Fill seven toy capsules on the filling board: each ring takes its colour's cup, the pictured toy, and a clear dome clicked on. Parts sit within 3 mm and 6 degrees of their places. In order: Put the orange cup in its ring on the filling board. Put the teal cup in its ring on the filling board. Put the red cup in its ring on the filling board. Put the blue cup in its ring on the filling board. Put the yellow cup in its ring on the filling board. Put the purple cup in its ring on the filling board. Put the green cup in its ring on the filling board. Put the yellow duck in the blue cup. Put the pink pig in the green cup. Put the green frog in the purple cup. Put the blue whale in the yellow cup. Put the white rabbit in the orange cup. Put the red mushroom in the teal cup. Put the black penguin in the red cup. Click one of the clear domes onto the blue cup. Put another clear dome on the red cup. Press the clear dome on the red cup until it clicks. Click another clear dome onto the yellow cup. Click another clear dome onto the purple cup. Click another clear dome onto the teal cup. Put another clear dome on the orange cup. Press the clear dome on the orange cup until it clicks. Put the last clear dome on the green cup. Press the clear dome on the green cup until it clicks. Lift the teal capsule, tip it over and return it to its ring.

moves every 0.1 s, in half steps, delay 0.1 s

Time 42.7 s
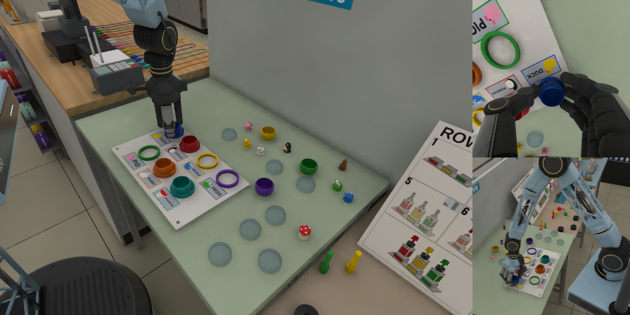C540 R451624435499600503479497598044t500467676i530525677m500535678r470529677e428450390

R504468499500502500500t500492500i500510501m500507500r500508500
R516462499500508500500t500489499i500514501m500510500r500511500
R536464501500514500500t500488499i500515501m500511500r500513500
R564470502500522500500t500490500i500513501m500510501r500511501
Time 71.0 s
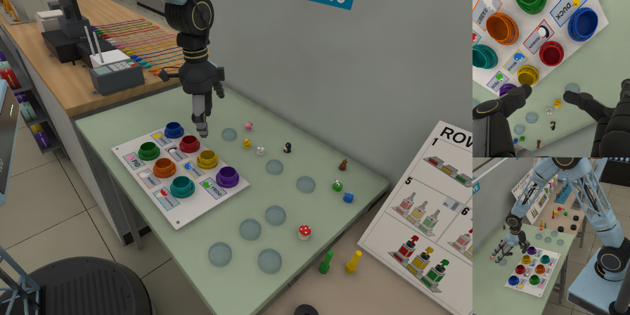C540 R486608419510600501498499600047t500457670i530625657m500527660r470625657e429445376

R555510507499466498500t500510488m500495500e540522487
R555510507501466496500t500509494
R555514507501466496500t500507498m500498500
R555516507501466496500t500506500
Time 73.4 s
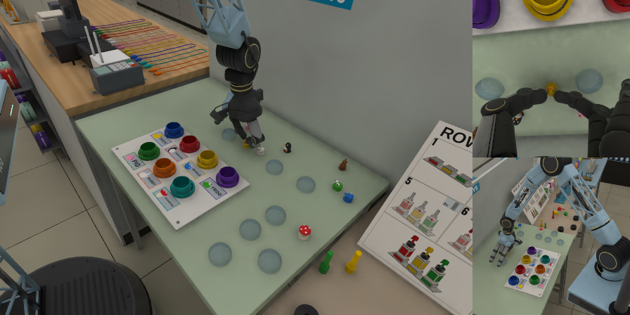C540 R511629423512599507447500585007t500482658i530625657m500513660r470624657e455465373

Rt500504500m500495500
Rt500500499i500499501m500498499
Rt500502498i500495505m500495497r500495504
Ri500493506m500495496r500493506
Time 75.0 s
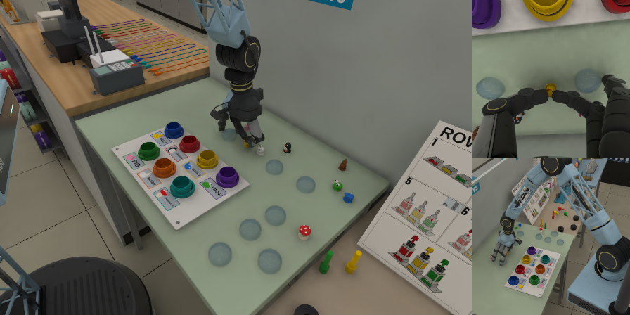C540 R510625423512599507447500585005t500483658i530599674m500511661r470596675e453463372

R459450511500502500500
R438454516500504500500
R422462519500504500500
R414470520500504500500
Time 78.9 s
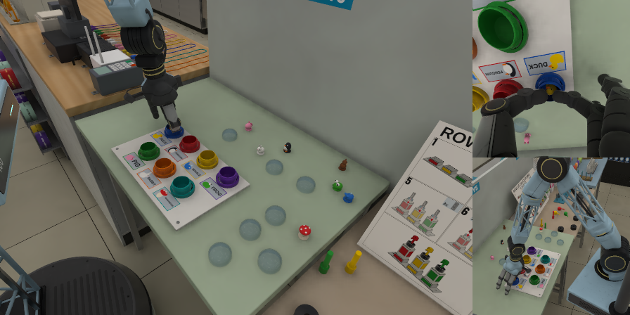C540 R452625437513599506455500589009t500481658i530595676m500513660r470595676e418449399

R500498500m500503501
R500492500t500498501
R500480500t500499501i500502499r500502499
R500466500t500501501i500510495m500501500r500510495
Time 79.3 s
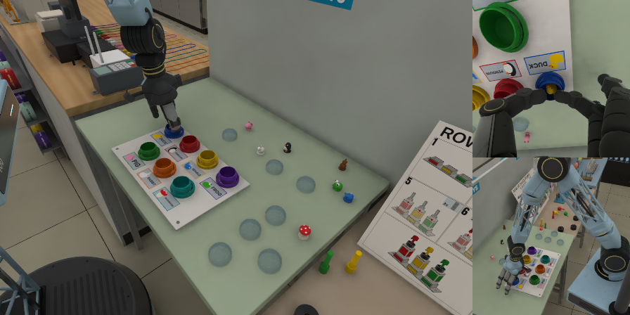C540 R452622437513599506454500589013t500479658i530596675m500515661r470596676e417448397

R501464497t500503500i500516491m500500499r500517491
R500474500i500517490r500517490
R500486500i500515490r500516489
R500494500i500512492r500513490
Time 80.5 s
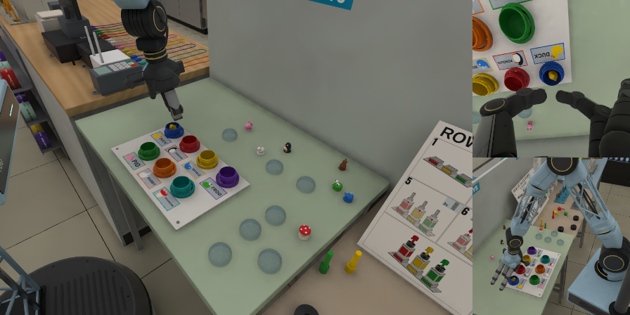C540 R460612438511599505453500588024t500476658i530624657m500523660r470625657e419444387

R589484515497496505500
R596490517497494505500
R600494518497494505500t500499500
R600500518497494505500
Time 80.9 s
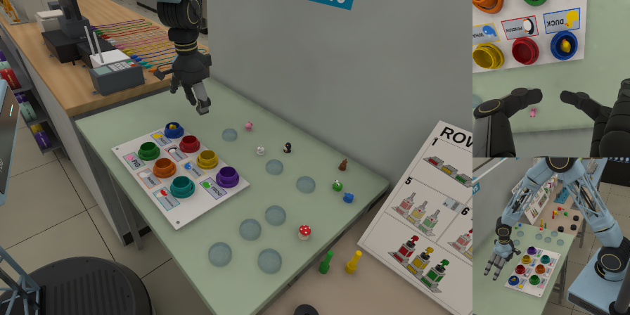C540 R478610441507600503449500586031t500472658i530624657m500526660r470625657e433450382

R600504518497494505500
R600508518497494505500
R599514518497496505500
R593520516497496503500
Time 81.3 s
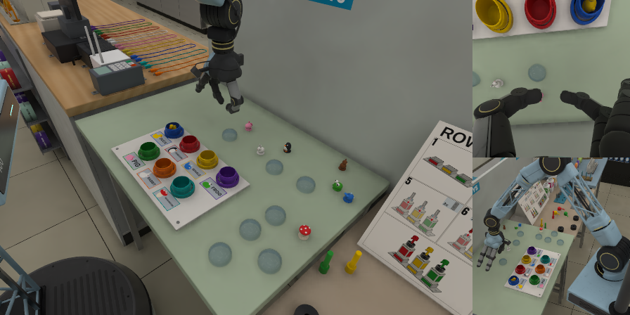C540 R500612446502600501446500584031t500472658i530624657m500526660r470625657e447461381

R580524514499496503500
R563526511501496502500
R540526508500498500500
R523524505
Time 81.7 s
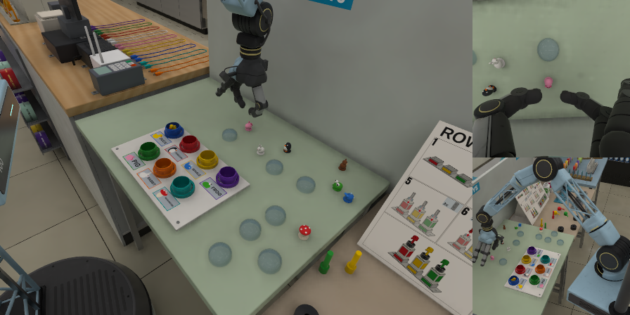C540 R514618448499600500444500583031t500472658i530624657m500526660r470625657e457472383

R509516503
R502508499
R499504498
hold
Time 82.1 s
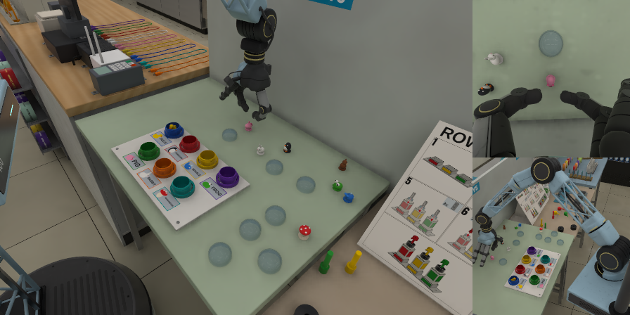C540 R515620448500600500444500583031t500472658i530624657m500526660r470625657e458474383

hold
hold
R500518500500498500500t500503500m500498500
R500534500t500506500m500495500
R500538500m500495500
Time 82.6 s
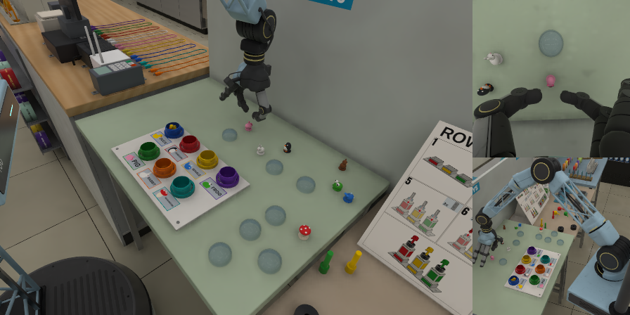C540 R515624448500600500443500582027t500474658i530624657m500524660r470625657e459476384

R500528500m500495500
R500518500t500503500m500495500
R500510500m500495500
Rt500503500m500495500
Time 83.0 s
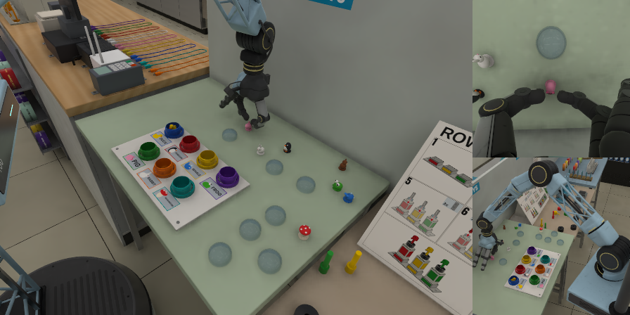C540 R515628448500600500443500582018t500478658i530624657m500519660r470625657e461479386

Rt500504500m500495500
R500500500t500504499m500495500
Rt500504499m500495500
Rt500500499m500499499
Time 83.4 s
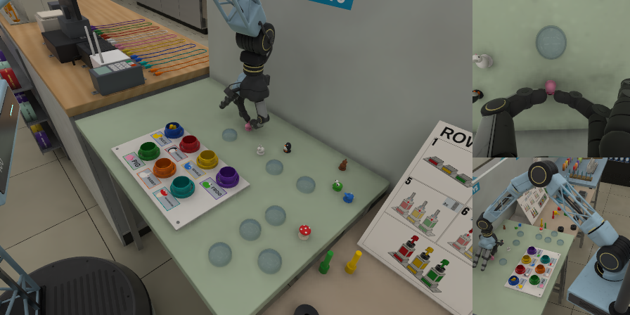C540 R515628448500600500443500582009t500481659i530624657m500514661r470625657e461479386

Rt500501499i500498502m500497498r500498502
Rt500502498i500494505m500495497r500493506
Rt500503498i500493506r500493506
Rt500504498i500492506m500494497r500492506
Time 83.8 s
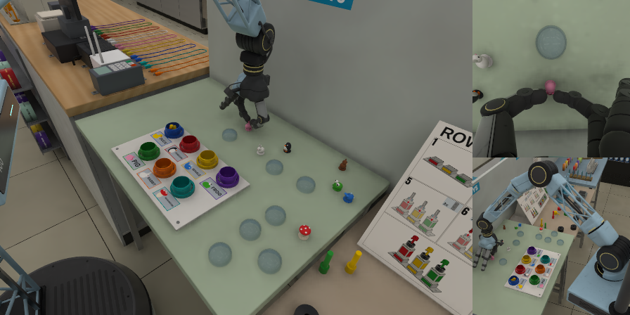C540 R515629448500600500443500582009t500481658i530620661m500513660r470620661e461479386

Ri500492506r500492506
Ri500492506r500492506
R500498500i500492505r500492505
R500496500i500492505r500492505
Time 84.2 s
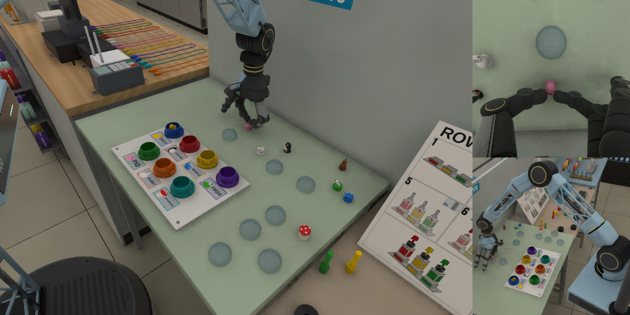C540 R515628448500600500443500582009t500481658i530610668m500513660r470610668e461479386

R500490500i500492505r500492505
R497480499i500492505r500492505
R490466495r500492504
R479454488500498500500
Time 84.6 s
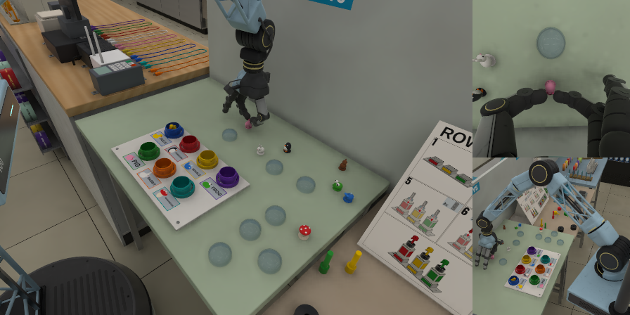C540 R514623448500600500443500582009t500481658i530600674m500513660r470599675e459476384

R457452478e463446485
R438456470500496500500r500496501
R423464464
R417472458499496503500
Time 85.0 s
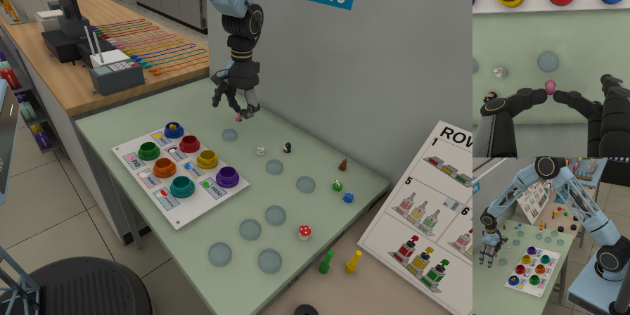C540 R500614441501600500441500581009t500481658i530600675m500513660r470594676e450463380

R414480454499496503500
R412484457499496503500
R411486458500496500500
R411490458500496500500
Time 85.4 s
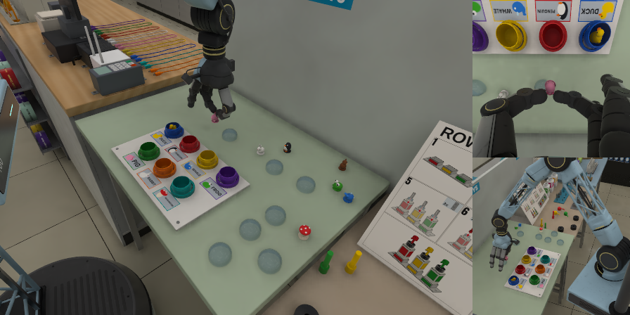C540 R483611432501600500439500579009t500481658i530600675m500513660r470594676e439452375

R410494456499496503500
R410498456499496503500
R412500455499496503500
R411502458499496503500
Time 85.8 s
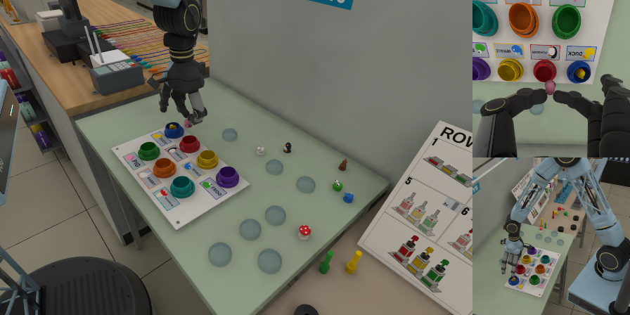C540 R463611422501600500436500577009t500481658i530600675m500513660r470594676e429444371

R411508458501496502500
R415512458500496500500
R425514463498496501500
R440516471
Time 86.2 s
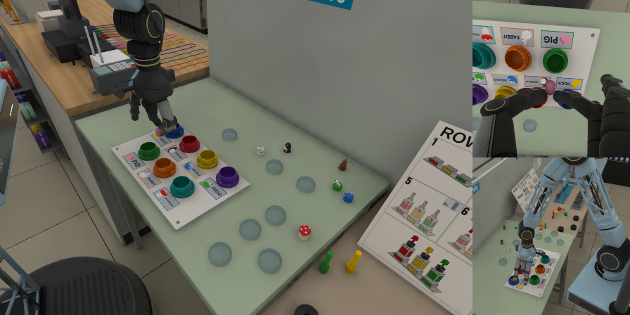C540 R444613413501600500434501575009t500481658i530600675m500513660r470594676e420439372

R460518479
R475518487501498502500
R487514494
R495510497
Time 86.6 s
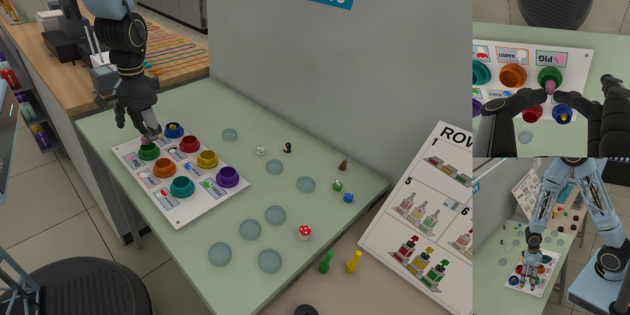C540 R439617410500600500433500574009t500481658i530600675m500513660r470594676e420439374

hold
hold
hold
R502516499
R501530497
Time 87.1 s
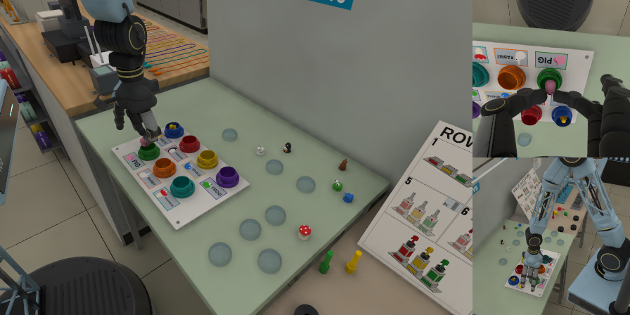C540 R439617410500600500433500574009t500481658i530600675m500513660r470594676e421440376

R501534497
R499526498
R499518498
R500510500
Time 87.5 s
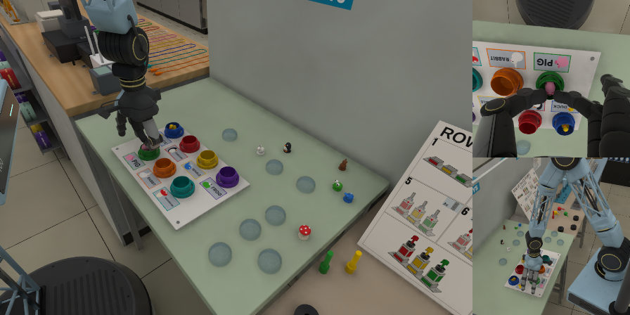C540 R439624410500600500433500574009t500481658i530600675m500513660r470594676e424444381

R500506500
hold
hold
hold
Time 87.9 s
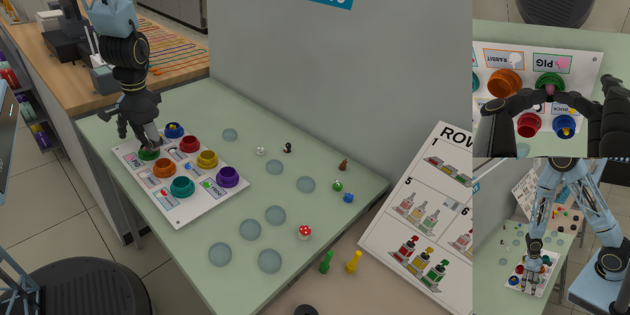C540 R439625410500600500433500574009t500481658i530600675m500513660r470594676e424445382

Rt500503499m500495498
Rt500501499m500498499
Rt500499500m500501500
hold
Rt500499500m500502500
Rt500498500m500502500
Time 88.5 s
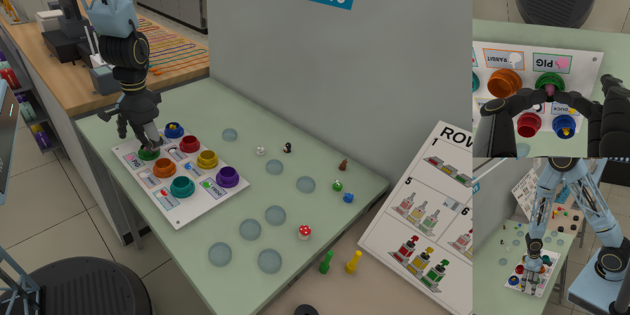C540 R439625410500600500433500574011t500480658i530600675m500514660r470594676e424445382

Ri500503498m500502500r500504498
R500494500m500502500
R500486500
R500474500t500501500i500510494r500511495
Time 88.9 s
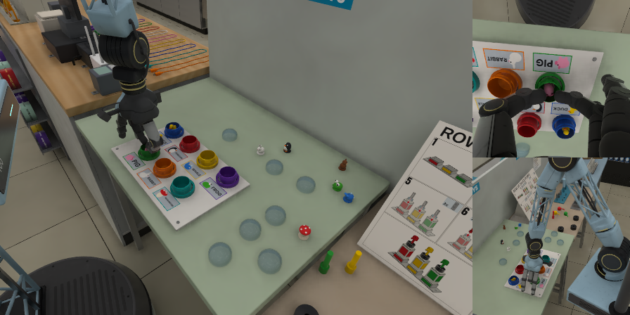C540 R439624410500600500433500574014t500479658i530602673m500516660r470597674e424444381

R500466500i500515490m500501500r500514492
R500470500i500515489r500519488
R500480500t500501500i500513490r500517488
R500490500i500509493r500513491
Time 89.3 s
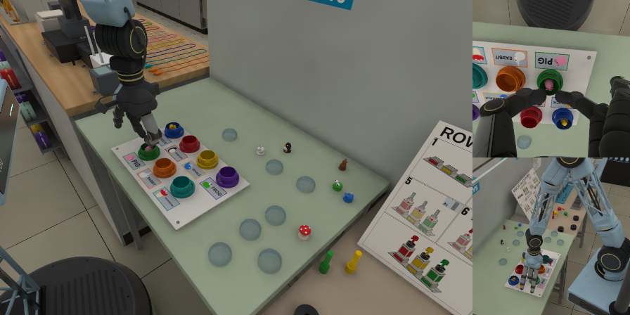C540 R439618410500600500433500574014t500480658i530616664m500517660r470614665e421440375

R500496500i500506495
R500498500r500503497
hold
Ri500501499r500501499
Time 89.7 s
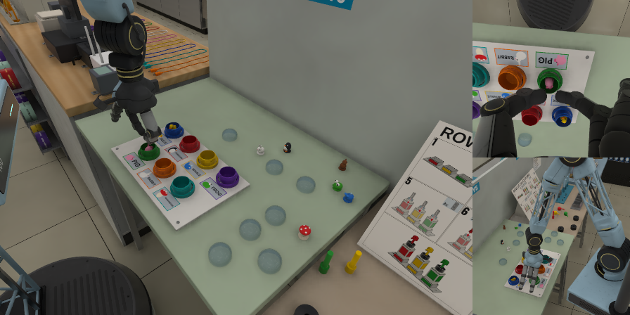C540 R439617410500600500433500574014t500480658i530624657m500517660r470621660e420440374

Rr500503497
R502498499t500499500m500502500r500503497
R513490496500498500500t500495500m500506500r500505496
R529482493500494500500
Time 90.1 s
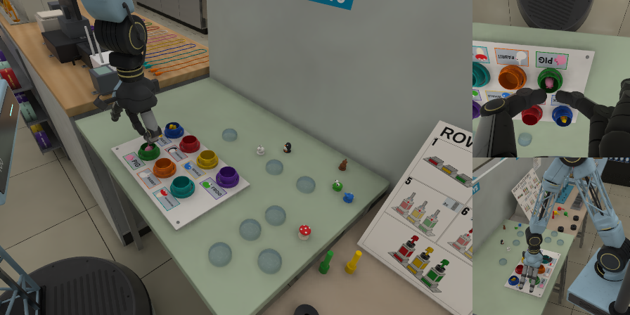C540 R441616410500600500432500573019t500478658i530624657m500520660r470621660e420439373

R554480486500490500500r500505496
R574482482500484500500
R592484479500482500500
R599488476500484500500t500499500
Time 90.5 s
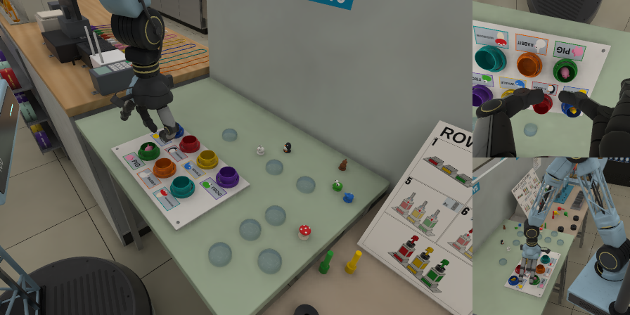C540 R455612406500600500425500566024t500476658i530624657m500523660r470625657e426440363

R601492475500484500500
R599494476499484498500
R599494476499484498500
R599496476499484498500
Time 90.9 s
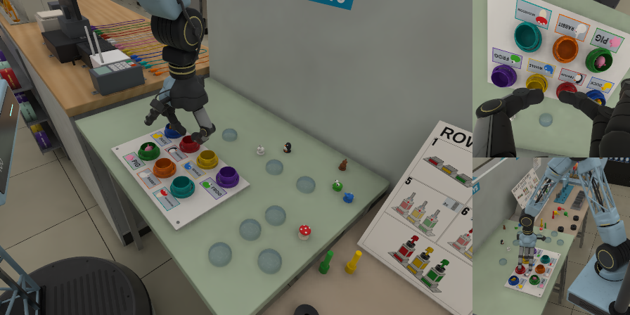C540 R479610401500600500416500555025t500475658i530624657m500523660r470625657e436445353

R601498475500484500500
R601498475502484499500
R601500475501486497500e540532474
R601502475499486498500
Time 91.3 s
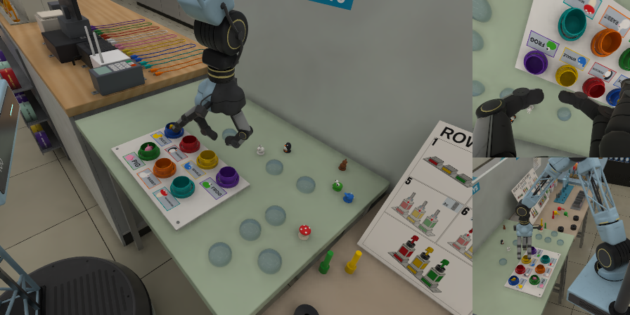C540 R502610395499600500411499545025t500475658i530624657m500523660r470625657e446452346

R600502478499484498500
R601504475499484498500
R601504475499486498500
R600506478499486498500
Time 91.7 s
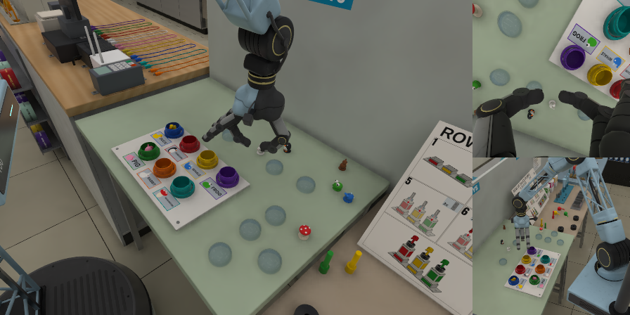C540 R524611390499600500406499534025t500475658i530624657m500523660r470625657e456461340

R600506478499484498500
R599508476501484497500
R601510475501486497500
R599512476499486498500
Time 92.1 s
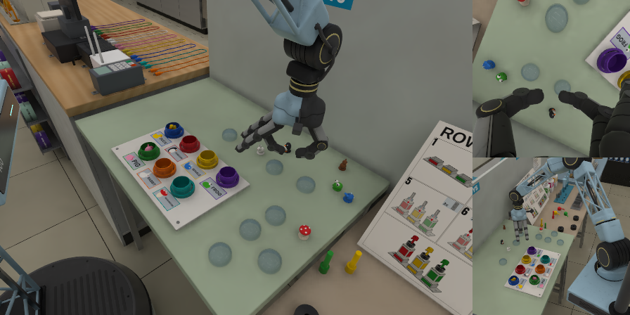C540 R546613385499600500403499523025t500475658i530624657m500523660r470625657e467474335

R599516476499484498500
R596520477499484498500
R582522480499486498500
R565524485499490498500
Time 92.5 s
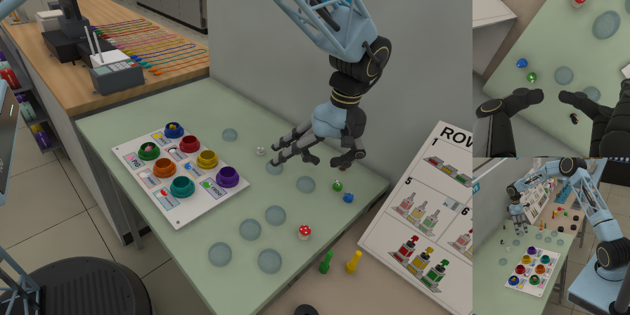C540 R565617381499600500401499512025t500475658i530624657m500523660r470625657e476489334

R545522490
R527520493501498497500
R512516498
R504508501
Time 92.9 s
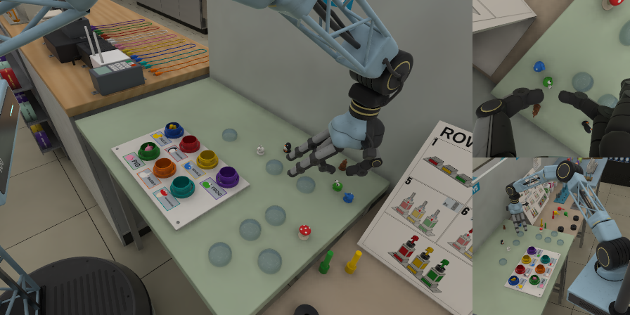C540 R570621379499600500400499510025t500475658i530624657m500523660r470625657e480497334

hold
hold
hold
R500518500t500502500m500498500
